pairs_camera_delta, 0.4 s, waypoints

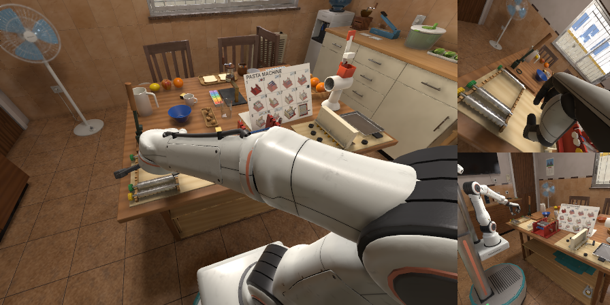R -200 35 684, 4 53 85, -35 -79 51, 14, tips 25 41 155, 24 91 157, 9 62 105, -14 57 94, -30 56 84. Base. Head -18 46. Camera 675, 0 -70 -72

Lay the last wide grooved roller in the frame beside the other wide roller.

position x=-49 y=+35 z=+4 rotation rx=+6.9 ry=-6.3 rz=+6.3 grip=+1 thumb thumb_x=+0 thumb_y=-1 thumb_z=+0 index index_x=+0 index_y=+0 index_z=+0 middle middle_x=+0 middle_y=+0 middle_z=-1 ring ring_x=+0 ring_y=+0 ring_z=+0 little little_x=+0 little_y=+0 little_z=+0 | base forward=+0 left=+0 turn_left=+0.0 | head pan=+0.1 tilt=+0.0
